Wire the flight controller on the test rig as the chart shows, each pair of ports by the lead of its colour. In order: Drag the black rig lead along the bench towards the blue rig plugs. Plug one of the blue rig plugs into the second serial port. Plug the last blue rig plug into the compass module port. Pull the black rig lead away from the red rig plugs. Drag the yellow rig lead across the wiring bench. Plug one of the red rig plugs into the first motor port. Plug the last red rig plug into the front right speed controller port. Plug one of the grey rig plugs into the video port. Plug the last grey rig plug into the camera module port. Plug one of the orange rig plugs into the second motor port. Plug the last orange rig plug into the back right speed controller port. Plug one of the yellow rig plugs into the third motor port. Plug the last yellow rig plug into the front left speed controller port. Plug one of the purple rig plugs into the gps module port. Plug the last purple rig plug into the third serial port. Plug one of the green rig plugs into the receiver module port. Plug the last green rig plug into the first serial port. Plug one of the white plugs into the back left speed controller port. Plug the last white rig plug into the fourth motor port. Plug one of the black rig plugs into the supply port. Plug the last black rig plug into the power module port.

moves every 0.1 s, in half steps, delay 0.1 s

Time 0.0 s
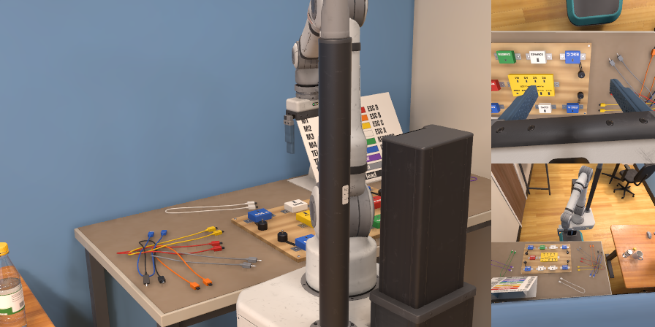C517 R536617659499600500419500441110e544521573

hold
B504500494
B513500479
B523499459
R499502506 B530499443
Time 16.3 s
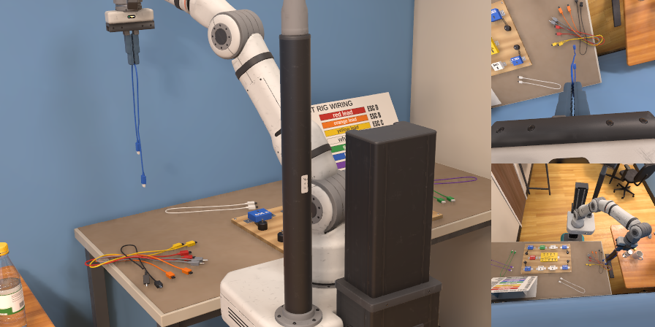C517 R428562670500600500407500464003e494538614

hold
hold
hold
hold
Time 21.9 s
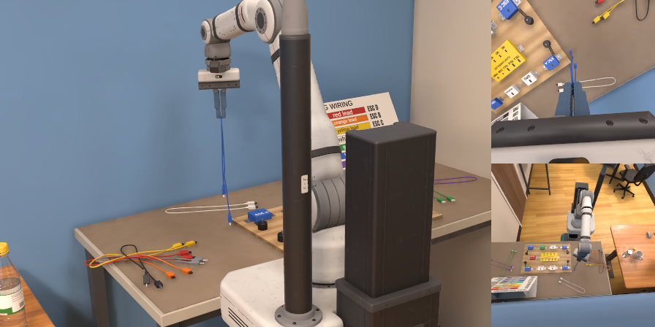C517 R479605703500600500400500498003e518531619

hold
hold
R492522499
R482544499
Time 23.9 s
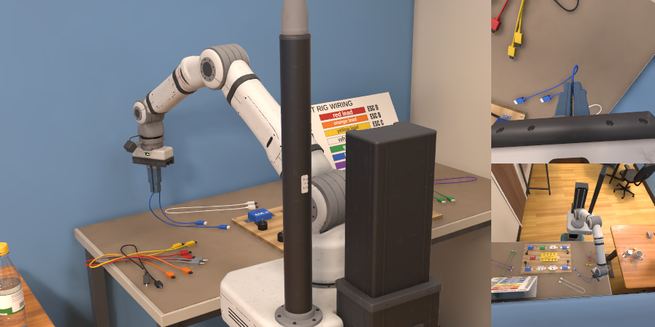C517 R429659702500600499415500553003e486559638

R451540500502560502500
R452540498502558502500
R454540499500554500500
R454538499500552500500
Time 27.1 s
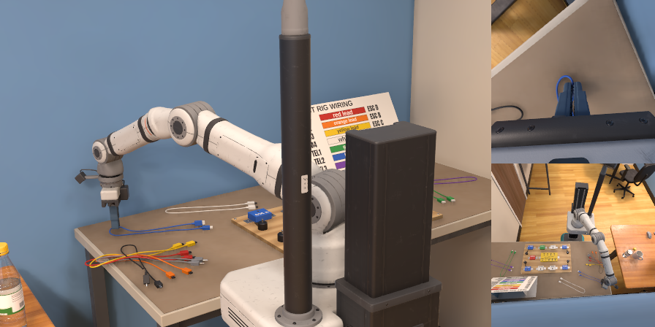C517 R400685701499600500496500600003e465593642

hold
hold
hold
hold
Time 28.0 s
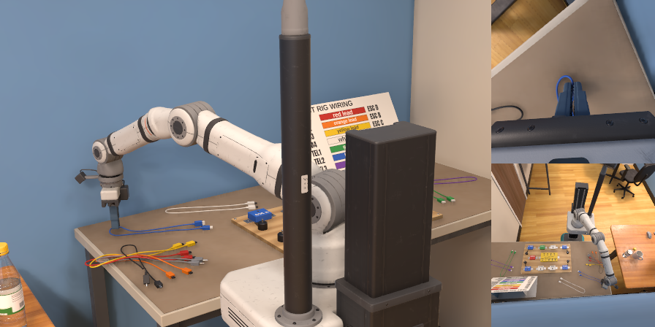C517 R400685701499600500496500600003e465593642

hold
R500498500
hold
hold
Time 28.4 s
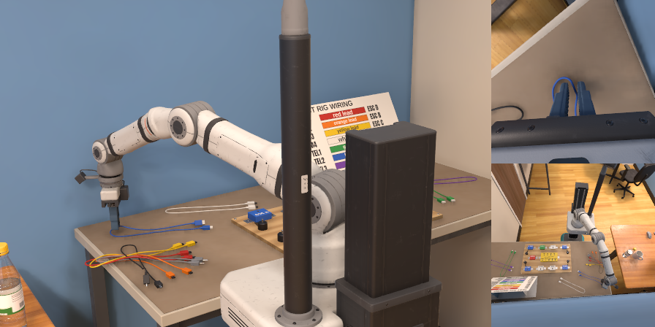C517 R400685701500600500496500600013e465593642

hold
hold
hold
hold
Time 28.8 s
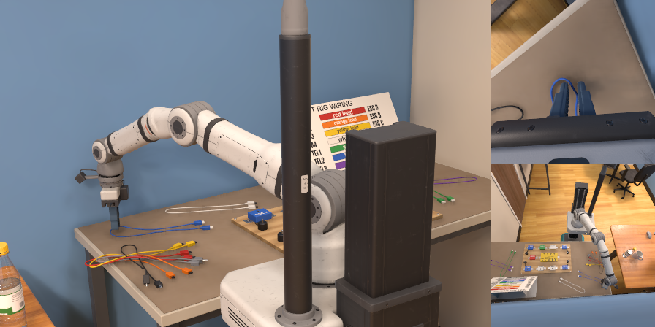C517 R400685701500600500496500600013e465593642

R502472500500496498511
R502444500500490498500
R502430500499472494500
R506436499498452486500
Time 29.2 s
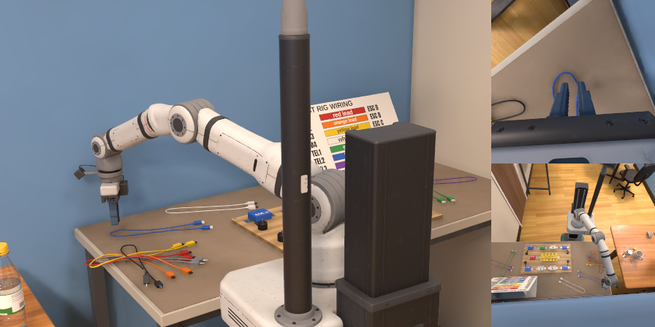C517 R400679701500600500493500600014e466591642

R506444501499442482500
R508448501497440481500
R514454502495442481500
R522460504493442481500
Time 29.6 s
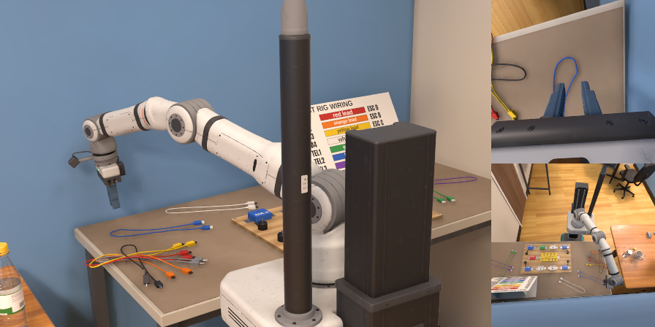C517 R401667701511599501457503590024e464592640

R528466504491442482500
R534474505489442482500
R537484508487442480500
R539490508487442480500
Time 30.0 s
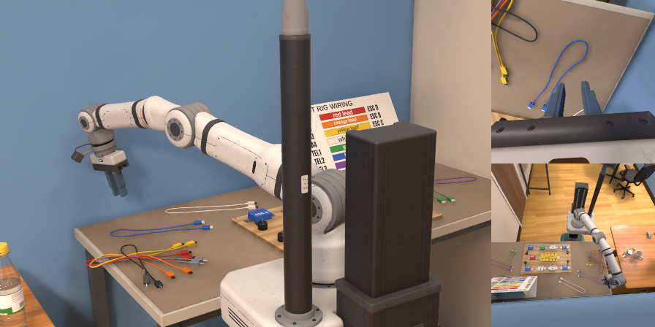C517 R406660702523597502425516564024e464594640

R539492506485442479500
R539494506483442479500
R539496506481444479500
R539498506481444479500
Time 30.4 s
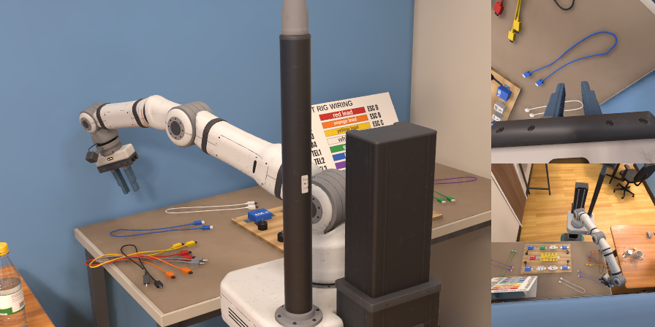C517 R414658704535594505409533526024e464593641

R539496506479446478500
R538498506477446478500
R537502508476448476500
R538500506474448475500
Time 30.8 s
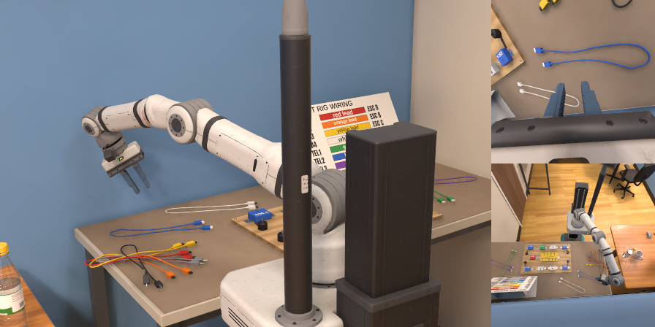C517 R422658705546588507413547484024e465591641

R538500506472448475500
R539500508471450477500
R541502509470452475500
R541502507468452474500
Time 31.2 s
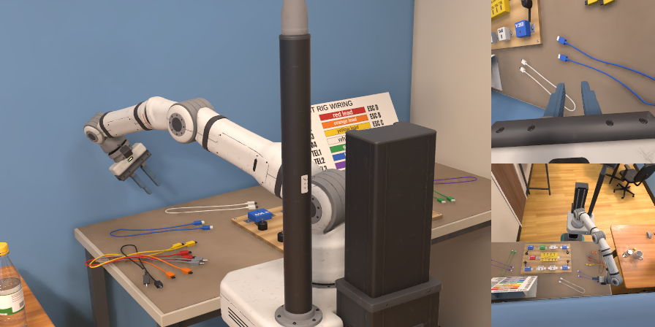C517 R430658707558581510435553445024e465591641

R539506506468452474500
R539508506466454474500
R539512508464456474500
R539520508464458474500
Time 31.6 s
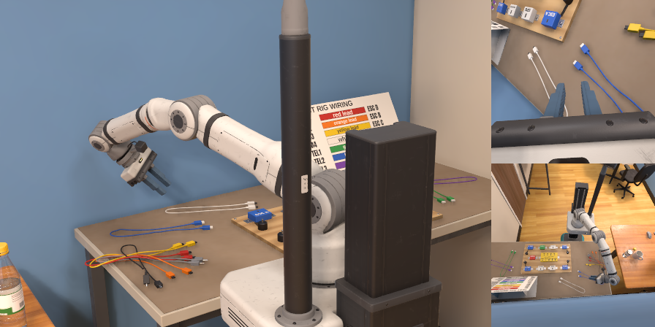C517 R439659709567573514468545417024e466589641

R535530508464460472500
R532538505462460472500
R527548506460462471500
R527552506462466474500
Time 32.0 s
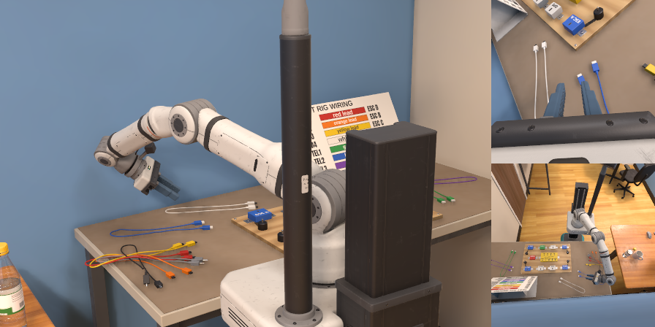C517 R446665710576563517502523403024e466593642

R523552506471476479500
R520548503484486487500
R512530502493494495500
R506510501
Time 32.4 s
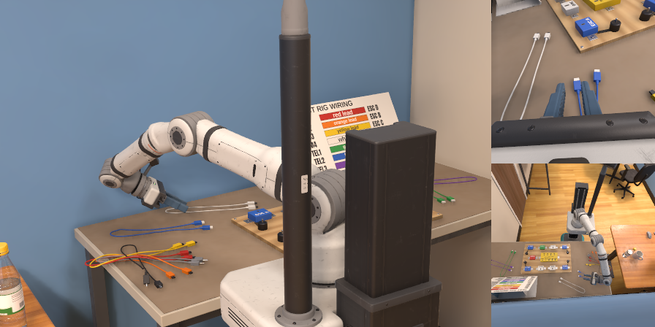C517 R451676711582555519522501402024e465600644

hold
hold
R515516496
R529532495502498502500
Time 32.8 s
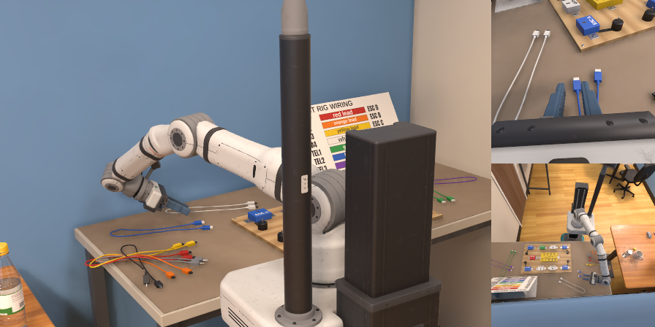C517 R452677711582554519523499403024e465601644

R535538500
R526532504
R516526503
R508518501
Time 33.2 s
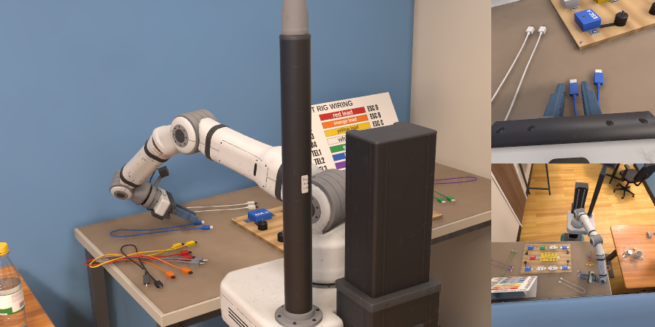C517 R458684711581555520524500403024e466600645

R504508501
hold
hold
R502502500500500500476
hold
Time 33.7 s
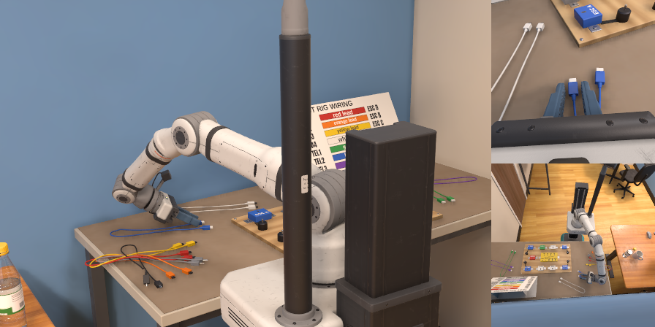C517 R459686711581555520524500403024e466601646

hold
hold
hold
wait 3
R504470501498500502500
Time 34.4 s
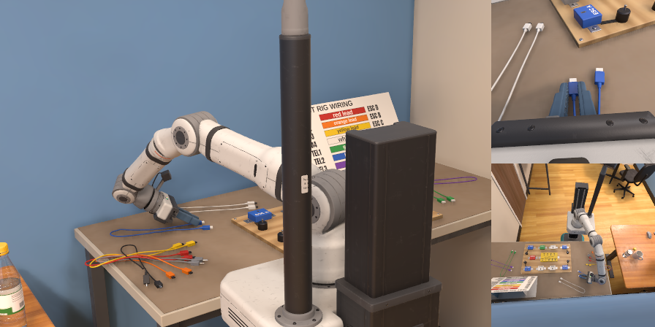C517 R459686711581555520524500403014e466601646

R508436501491502503500
R522404500474508508500
R541400499457512515500
R562412502446514522500
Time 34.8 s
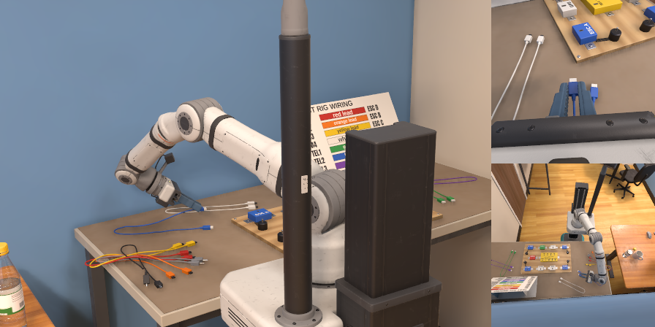C517 R462673711579560511521489403014e470592646

R581432501445512528500
R593456501448512534500
R597472502451512539500
R599486502456510544500
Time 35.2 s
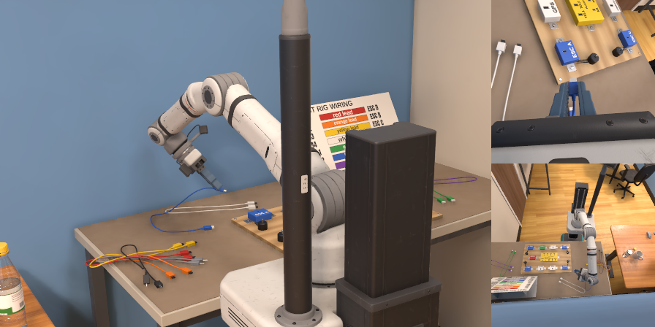C517 R479660712564574479519458411014e485578652

R597492502462508548500
R599496500467508553500
R599498502474508559500
R601500502484508560500
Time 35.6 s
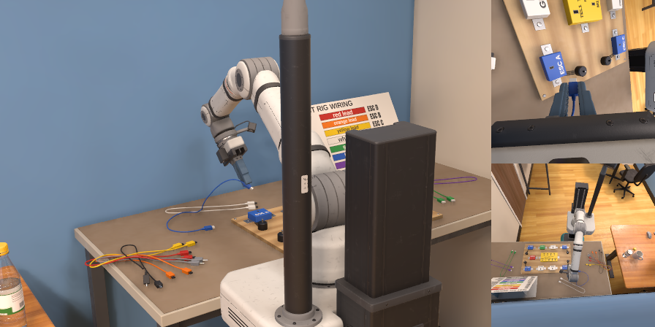C517 R499659712533583455532445423014e505570658

R603500501492506562500
R605500501500506563500
R609502502506508562500
R613504502515508557500
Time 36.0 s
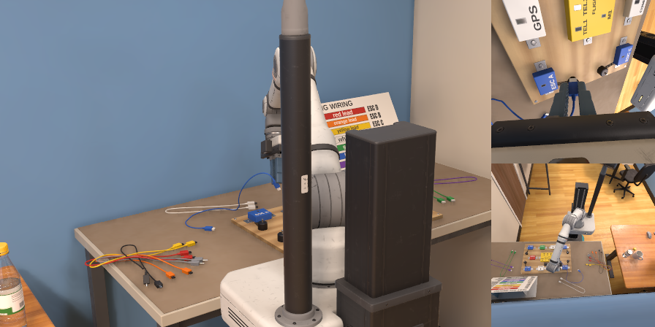C517 R520659712492587451550461423014e528563659

R613508502522508552500
R595528501524508542500
R573550502523506532500
R540562500517504519500
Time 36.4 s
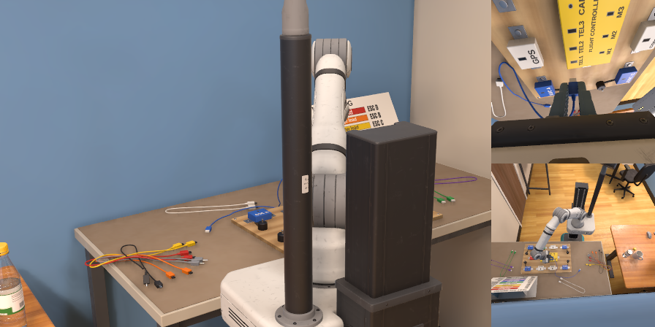C517 R542663713459585466553491416014e550560657

R516558501509502510500
R502538500
R500514502502500500500
R500500500
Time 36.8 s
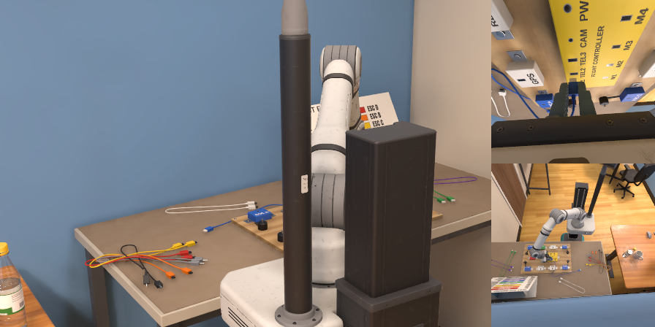C517 R545673713453584471552500415014e556564659

hold
hold
hold
R499506496498500502500
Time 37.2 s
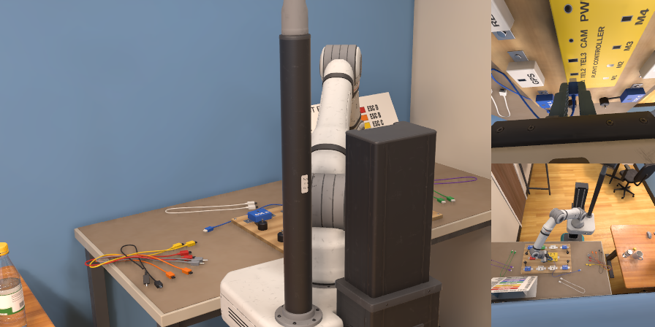C517 R545672713453584472552500415014e556564658

R499512494
R499516496
R500514498
R500516498
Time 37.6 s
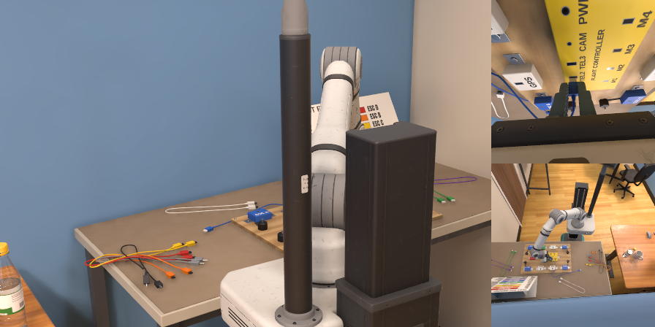C517 R545675712453583471552500415014e556565659

R500520498
R500524498
R500530500
R498528500
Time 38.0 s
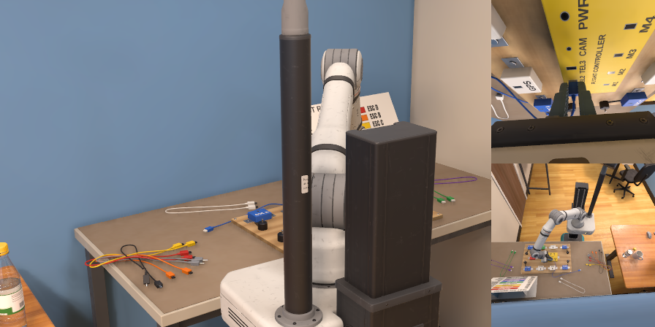C517 R545677712452583471552500415014e557567660

hold
R498510500
R498502500
R498498500
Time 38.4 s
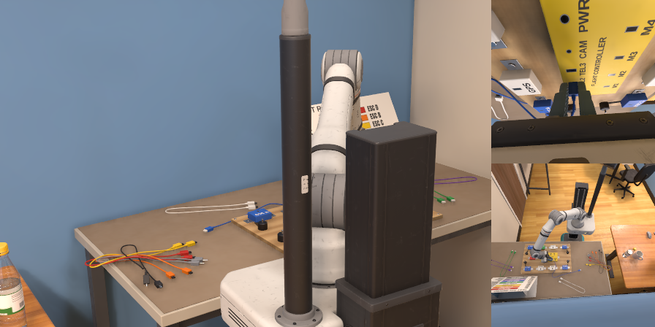C517 R545677712452583471552500415014e557567661

hold
hold
R500498500500500500510
hold
hold
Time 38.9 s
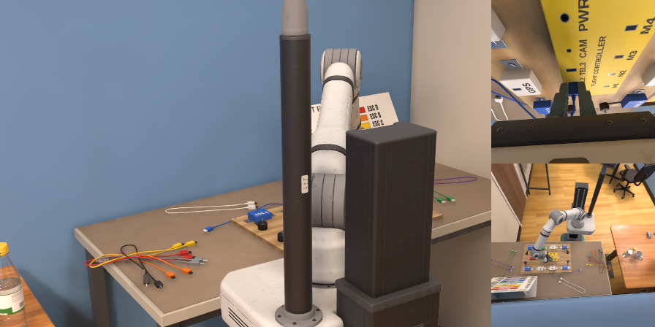C517 R545677712453583471552500415014e556566660

hold
R500500500
hold
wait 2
R506470503498504500500
